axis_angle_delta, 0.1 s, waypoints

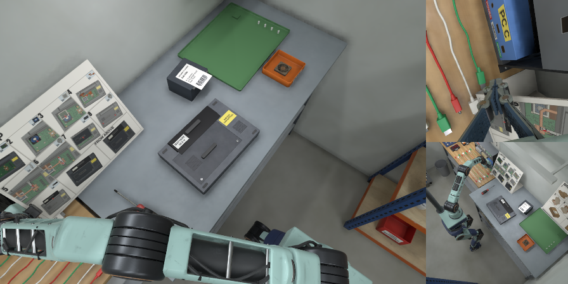R 726 318 50, 50 0 -87, 87 0 50, 0. Base. Camera 197 129 884, 27 -36 -89, -80 -60 0

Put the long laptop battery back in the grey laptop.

position: -0.3 -2.1 0.0; rotation: 0.11 -0.03 0.99 0.5; gripper: 0.1
base: 0.0 -0.1 0.0
